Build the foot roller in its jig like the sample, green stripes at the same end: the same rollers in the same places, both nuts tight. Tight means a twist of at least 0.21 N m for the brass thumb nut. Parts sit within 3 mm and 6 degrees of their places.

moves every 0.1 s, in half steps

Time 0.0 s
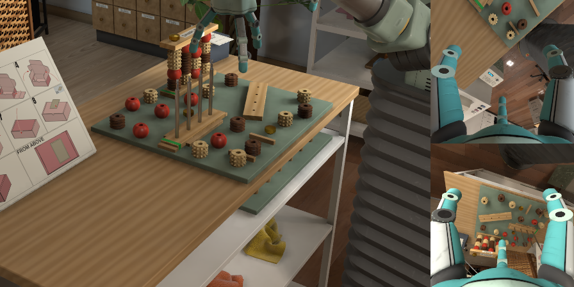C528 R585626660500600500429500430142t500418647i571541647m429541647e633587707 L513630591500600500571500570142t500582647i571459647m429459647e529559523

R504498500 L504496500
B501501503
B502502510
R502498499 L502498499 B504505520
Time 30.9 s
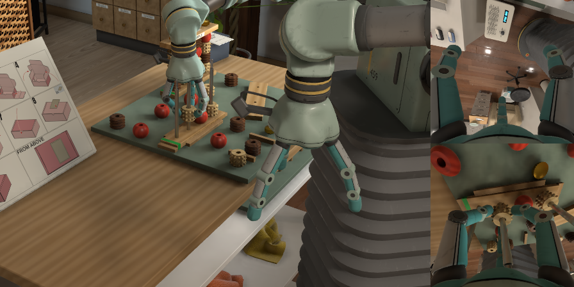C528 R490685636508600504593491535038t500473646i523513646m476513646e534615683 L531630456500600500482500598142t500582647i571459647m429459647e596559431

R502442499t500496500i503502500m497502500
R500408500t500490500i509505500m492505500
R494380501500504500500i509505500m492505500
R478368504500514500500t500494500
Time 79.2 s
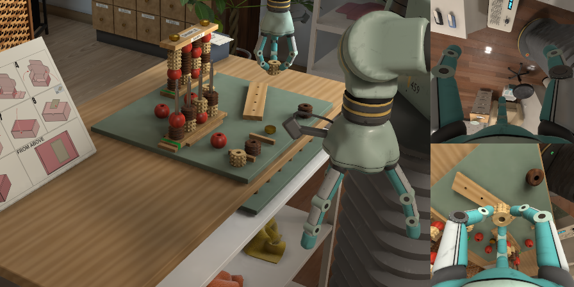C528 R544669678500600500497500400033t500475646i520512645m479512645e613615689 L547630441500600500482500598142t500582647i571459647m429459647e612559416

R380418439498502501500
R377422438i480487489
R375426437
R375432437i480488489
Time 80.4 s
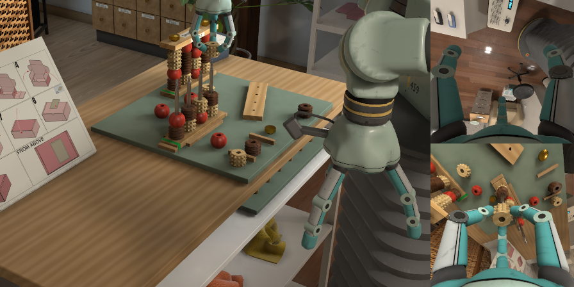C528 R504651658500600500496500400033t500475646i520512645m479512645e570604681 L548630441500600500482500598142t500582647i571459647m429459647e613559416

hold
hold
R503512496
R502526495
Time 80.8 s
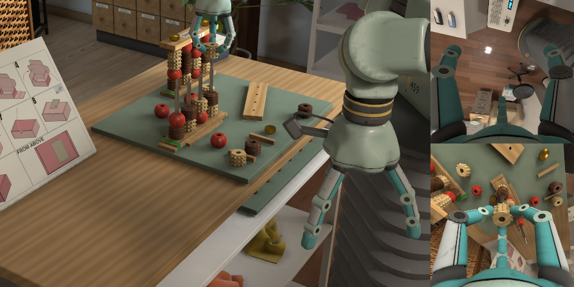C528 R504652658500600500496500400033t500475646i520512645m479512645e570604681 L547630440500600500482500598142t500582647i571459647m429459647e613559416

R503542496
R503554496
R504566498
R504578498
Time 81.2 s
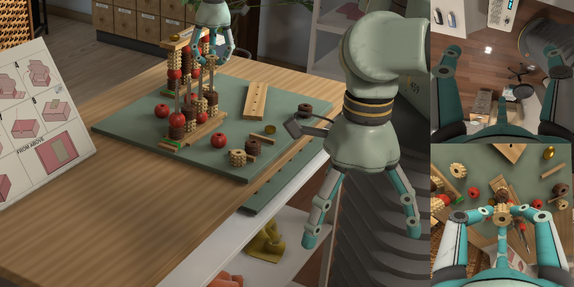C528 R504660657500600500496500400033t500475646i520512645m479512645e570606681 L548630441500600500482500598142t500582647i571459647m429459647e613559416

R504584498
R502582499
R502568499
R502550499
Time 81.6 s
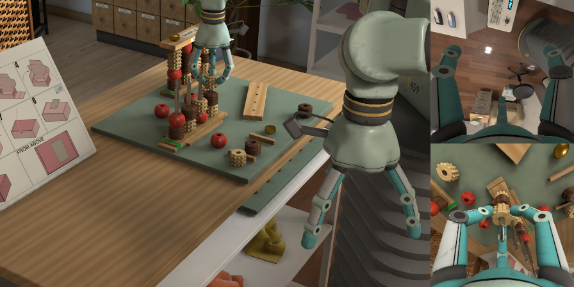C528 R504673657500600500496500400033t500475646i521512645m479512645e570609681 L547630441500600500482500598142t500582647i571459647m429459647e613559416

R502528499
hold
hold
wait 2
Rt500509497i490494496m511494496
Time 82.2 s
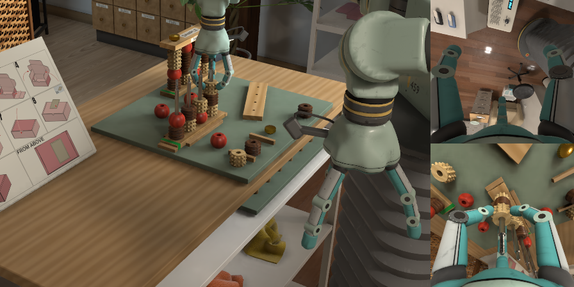C528 R504677657500600500496500400033t500475646i521512645m479512645e570610681 L548630441500600500482500598142t500582647i571459647m429459647e613559416

R504494498502500499500t500501500i499500500m501500500
R504492498t500499500i501501500m499501500
R504488498t500497500i502501500m498501500
R502468499t500496500i503501500m497501500
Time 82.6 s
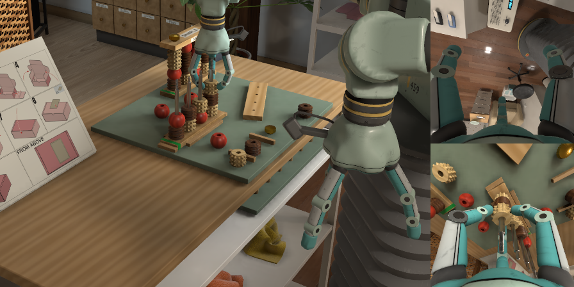C528 R504676657500600500496500400037t500473646i522513646m477514646e570610681 L547630441500600500482500598142t500582647i571459647m429459647e613559416

R501444497t500492500i508504500m493504500
R493408499t500491500i509505500m491505500
R482386500
R456384502i504503500
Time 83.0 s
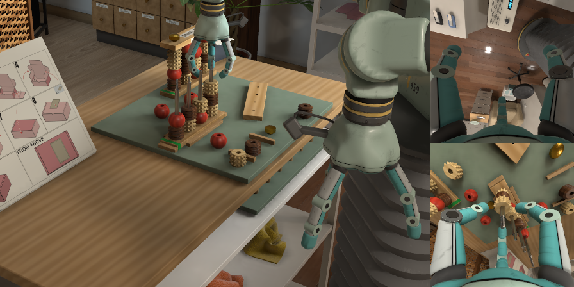C528 R503668657500600501496501400054t500464646i530517646m470517646e570607681 L548630441500600500482500598142t500582647i571459647m429459647e613559416

R430406504500498500500m498501501
R405458507t500499501
R391512510i501500501
R391562510e408510436
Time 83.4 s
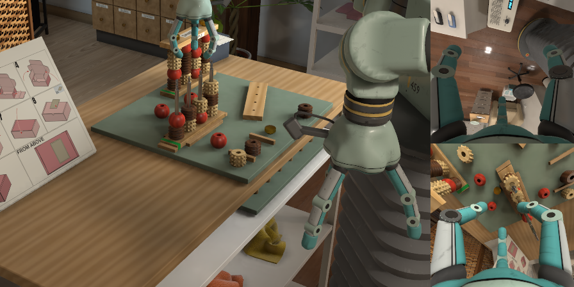C528 R490656658501600500497500400061t500462647i533519646m467519647e558604674 L548630440500600500482500598142t500582647i571459647m429459647e613559416

R402596509
R419618509
R439628508
R458626505
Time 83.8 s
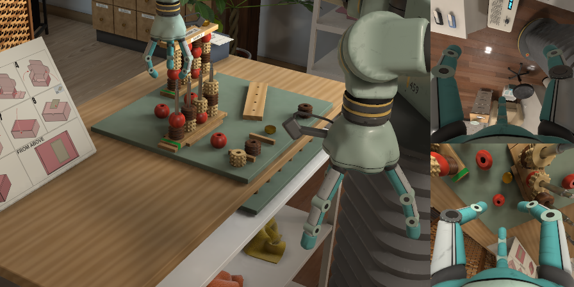C528 R476672660501600500497500400061t500462647i533519647m467519647e546609665 L547630441500600500482500598142t500582647i571459647m429459647e613559416

R475616504
R487590502
R496562502
R500534500
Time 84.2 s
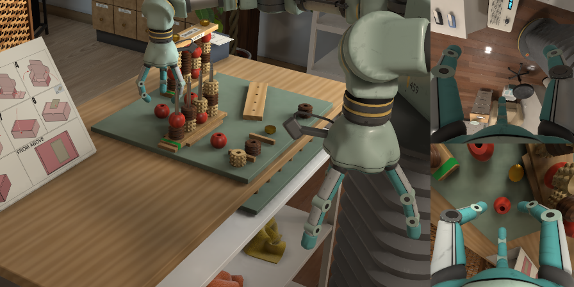C528 R472688660501600500497500400061t500462647i533519647m467519647e542617660 L547630441500600500482500598142t500582647i571459647m429459647e613559416

hold
hold
hold
hold
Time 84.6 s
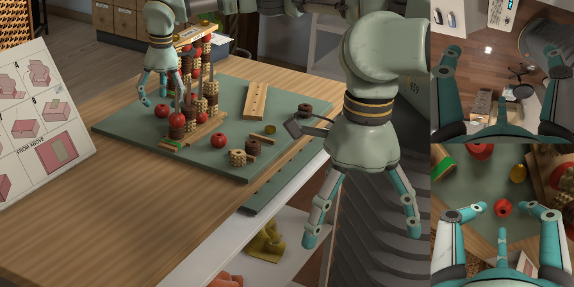C528 R472690660500600501497501400061t500462647i533519647m467519647e542618660 L548630440500600500482500598142t500582647i571459647m429459647e613559416

R504526498t500505500i496498500m504498500
R504550498499498503500t500513500i489494500m511494500
R505554497t500513500i489494500m511494500
R504536498t500504499i496497499m504498499
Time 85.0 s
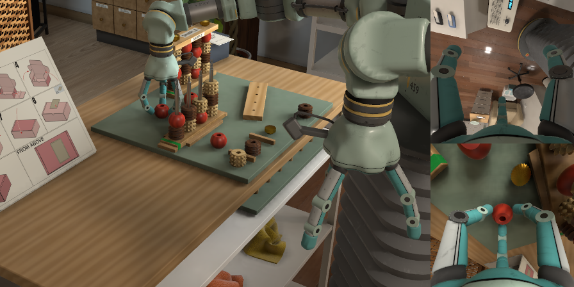C528 R472697660500600500498500400039t500474647i524514647m476514647e541621659 L547630440500600500482500598142t500582647i571459647m429459647e613559416

Rt500511496i486492495m514492495
R502504499t500515494i481489491m519489491
Rt500518493i478488489m522487489
hold
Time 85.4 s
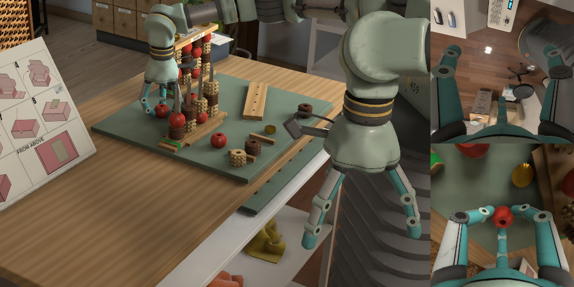C528 R472698660499600500498500400033t500476646i521513646m478512646e541622659 L548630440500600500482500598142t500582647i571459647m429459647e613559416

R504496498t500515493i481488490m519489490
R504490498t500514494i482489491m518490491
R504468500i483489492m518490492
R506442499t500513495m517491492
R513406494i484490492
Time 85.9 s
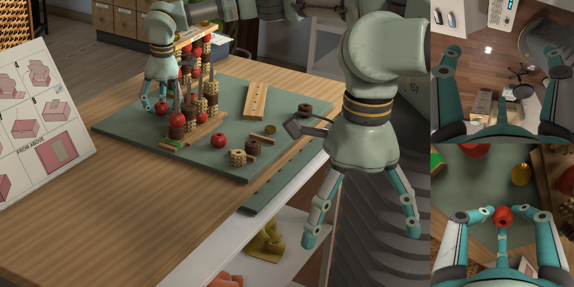C528 R472695660499600500498500400034t500476646i521513646m478513646e542620660 L547630441500600500482500598142t500582647i571459647m429459647e613559416

R523380488500498500500
R536362482500496500500t500512495m516491493
R548358476500494500500i485490493
R560362468499494498500
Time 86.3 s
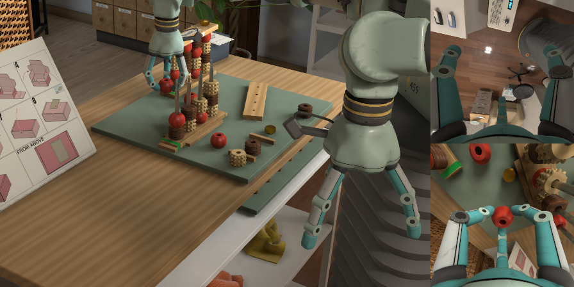C528 R476676658499600500500500400034t500476646i522513646m478513646e547611666 L548630441500600500482500598142t500582647i571459647m429459647e613559416

R571368462499492498500
R581378455499490498500
R590394453500488500500
R589434454500490500500
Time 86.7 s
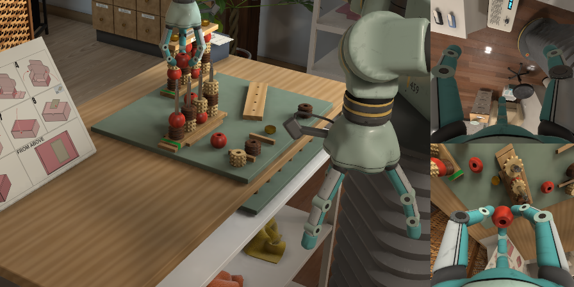C528 R487657652499600500504500400034t500476646i522512646m478513646e556603672 L547630441500600500482500598142t500582647i571459647m429459647e613559416

R578476459499490498500
R554510473
R530524485499496498500
R513522494
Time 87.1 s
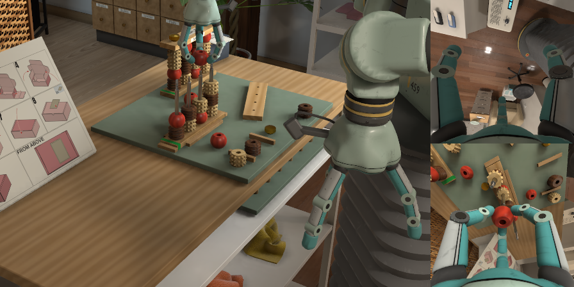C528 R497655647499600500509500400034t500476646i522512646m478513646e561604676 L548630440500600500482500598142t500582647i571459647m429459647e613559416

hold
hold
hold
hold
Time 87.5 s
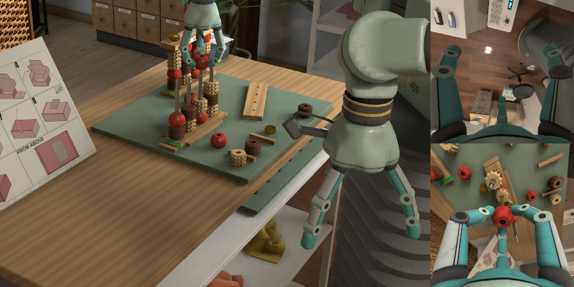C528 R497657647499600500509500400034t500476646i522512646m478513646e562604676 L547630441500600500482500598142t500582647i571459647m429459647e613559416

R502512499
R502528499502502499500
R500552500
R500568500
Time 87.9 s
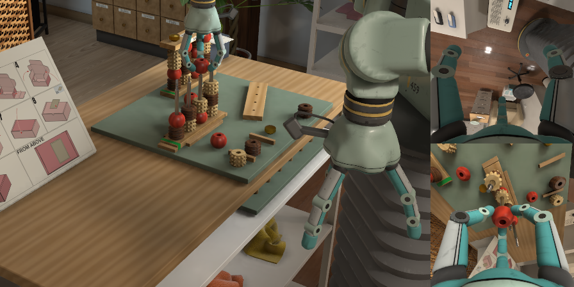C528 R497661647500600500508500400034t500476646i522512646m478513646e561606676 L548630440500600500482500598142t500582647i571459647m429459647e613559416

R503584501500500500500
R503588501
R504576500
R504556498
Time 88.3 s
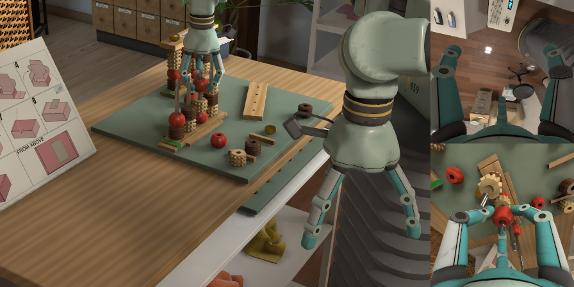C528 R497672647500600500508500400034t500476646i522512646m478513646e561610676 L547630440500600500482500598142t500582647i571459647m429459647e613559416

R504532498
hold
hold
hold
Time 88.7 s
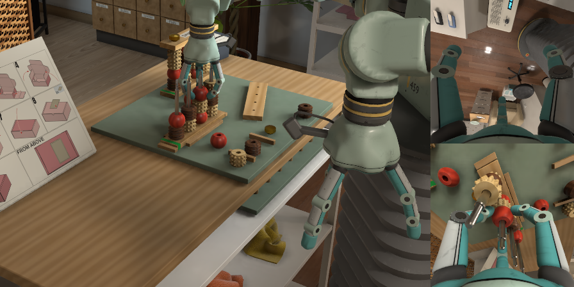C528 R497678647500600500508500400034t500476646i522512646m478513646e561611676 L547630440500600500482500598142t500582647i571459647m429459647e613559416

hold
R502496499t500509497i489493495m512494495
R500494500t500503499i496498499m504498499
R500492500t500499500i501500500m499500500
R500488500t500498500i502501500m498501500
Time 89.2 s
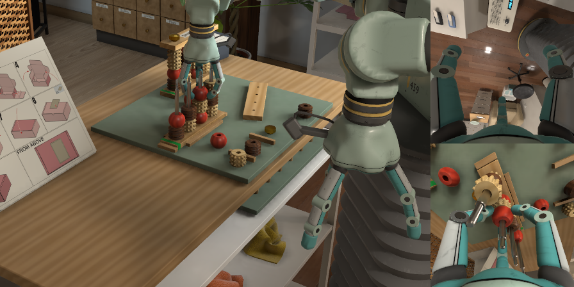C528 R497678647500600500508500400037t500474646i523513646m477513646e561611676 L547630441500600500482500598142t500582647i571459647m429459647e613559416

R503468501t500497500i502501500m498501500e495484498
R503444501t500496500i503502500m497502500
R503410501t500489500i509505500m491505500
R504388496
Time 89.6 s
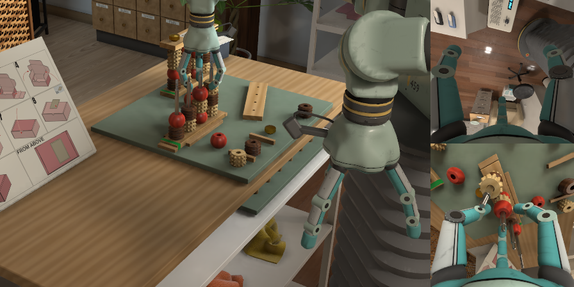C528 R497669647500600500508500400051t500466647i529517646m471517646e561608676 L547630441500600500482500598142t500582647i571459647m429459647e613558415

R518396482500508500500
R537422462499520498500i503502500
R558464442499532498500t500499500
R573498423499542498500
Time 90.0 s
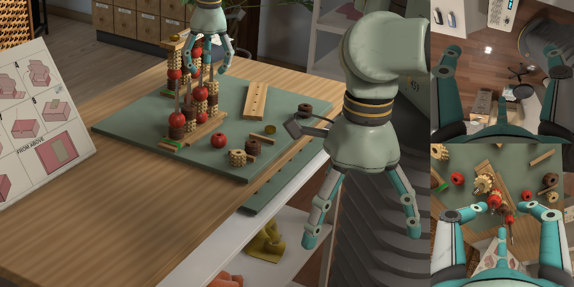C528 R502658641500600500498500400060t500462646i533519646m467519646e563605677 L547630440500600500482500598142t500582647i571459647m429459647e613558415

R582526414500548500500
R587546410500552500500
R589560409500552500500
R589572409499552498500
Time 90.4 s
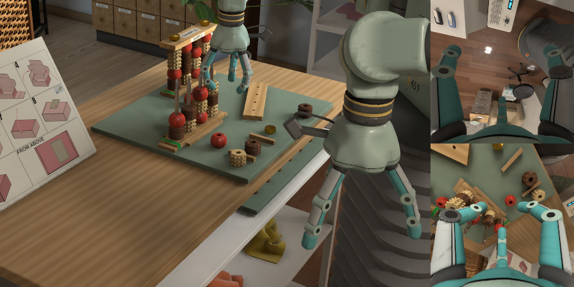C528 R515666628500600501471501404060t500462646i533519646m467519646e564608678 L548630440500600500482500598142t500582647i571459647m429459647e613558415

R585584411499550498500
R580594418499548498500e476534487
R565598434498538501500
R549596451498528501500
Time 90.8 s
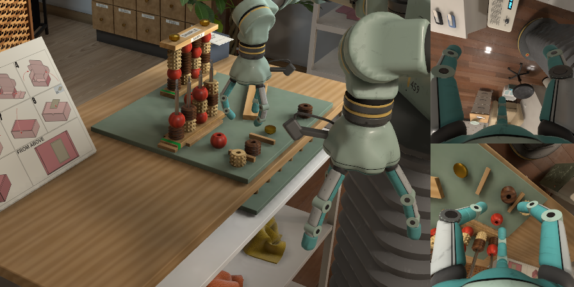C528 R527680616500600501450501414060t500462646i533519646m467519646e562613676 L548630440500600500482500598142t500582647i571459647m429459647e613559416

R530578471498518501500
R517558485
R510534493
hold
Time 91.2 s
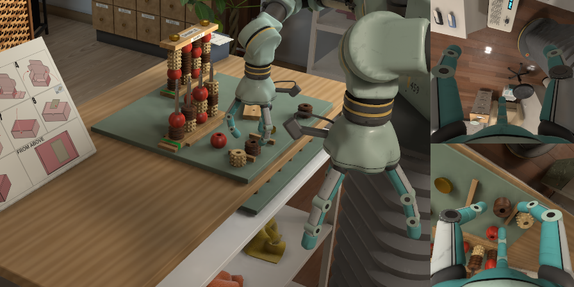C528 R529689613500600500445500417060t500462646i533519646m467519646e560618675 L547630440500600500482500598142t500582647i571459647m429459647e613559416

hold
R503500501
hold
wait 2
R501518502t500504500i497498500m503498500
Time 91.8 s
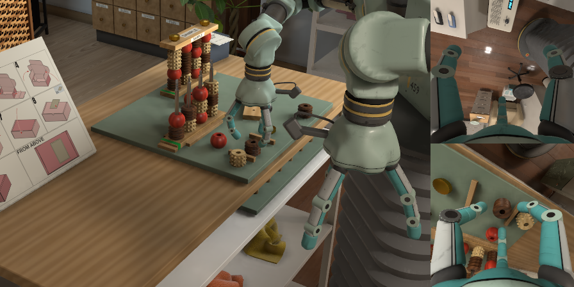C528 R529690613500600500445500417060t500462646i533519646m467519646e560618675 L548630440500600500482500598142t500582647i571459647m429459647e613559416

R501536502t500512500i490494500m510494500
R500538500t500512500i490494500
R500526500t500510500i490495500m509495500
Rt500506498i492496497m508496497
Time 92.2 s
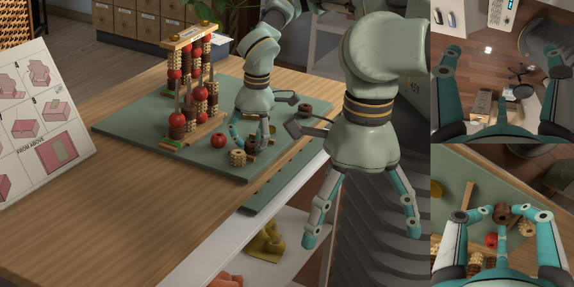C528 R529695613500600500445500417037t500475647i523513647m477513646e560620674 L547630440500600500482500598142t500582647i571459647m429459647e613559416

Rt500513494i483490492m517490492
Rt500519491i476486487m524486487
Ri478487488m523487488
R502496499i477487488
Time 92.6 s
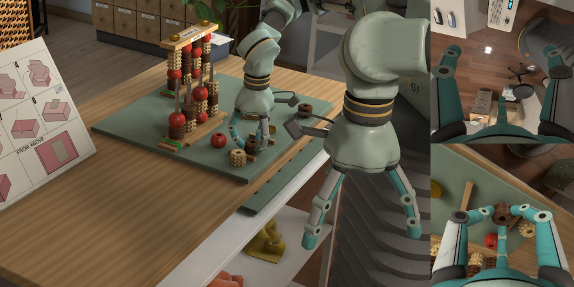C528 R529696613500600500445500417033t500476645i522512645m479512645e560620674 L548630440500600500482500598142t500582647i571459647m429459647e613559416

R502490499
R500472500i478488488m521487488
R497450504500498500500
R484422513500490500500
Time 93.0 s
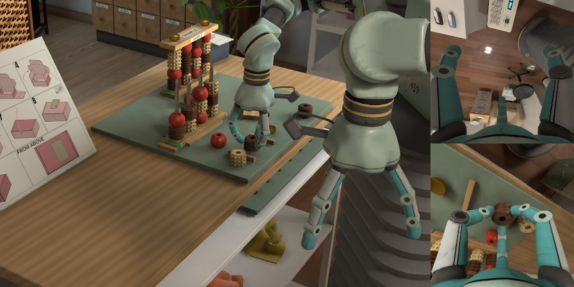C528 R529693613500600500445500416033t500476645i521512645m479512645e560619675 L547630440500600500482500598142t500582647i571459647m429459647e613559416

R466400521500482500500
R449390532500474500500
R435388539500468500500t500517493i479488489m521488489
R425392546500462500500e491452496 Le492500502
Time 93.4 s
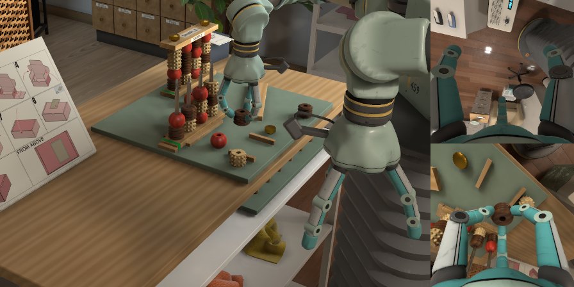C528 R521676618500600500457500410033t500476646i522512645m479512645e561613676 L548630440500600500482500598142t500582647i571459647m429459647e613559416

R418398550500458500500
R412404553500454500500
R411410554500454500500
R407418555500452500500t500516493i480489490m520488490
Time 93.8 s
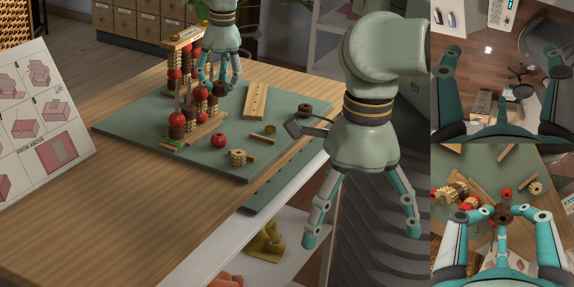C528 R507661626500600500479500402033t500476646i522512645m479512645e559606675 L547630440500600500482500598142t500582647i571459647m429459647e613559416

R408428557500452500500
R414446552501454502500m519488490
R425464546501460502500t500515493
R445488534501470502500
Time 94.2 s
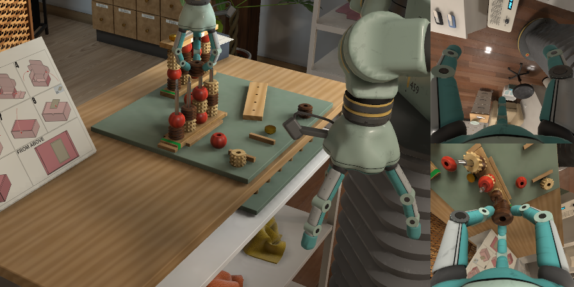C528 R493653634501600500502500400033t500476646i521512645m478512645e554602671 L547630440500600500482500598142t500582647i571459647m429459647e613559416

R468504521
R486508512
hold
R501502502
